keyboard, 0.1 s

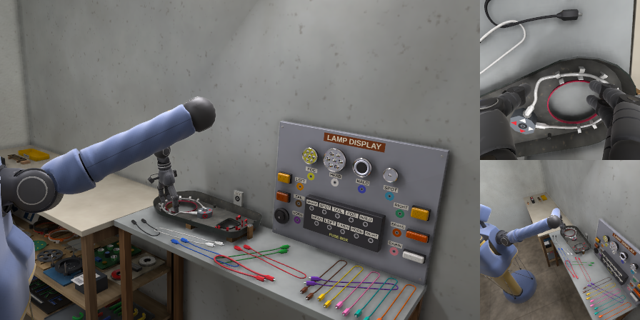R -287 754 1854, 13 99 11, -50 -3 87, 106, tips 0 -65 177, 15 63 178, -15 63 178. Base. Camera 832, 1 28 96, 100 -4 0

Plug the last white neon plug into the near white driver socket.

> f2
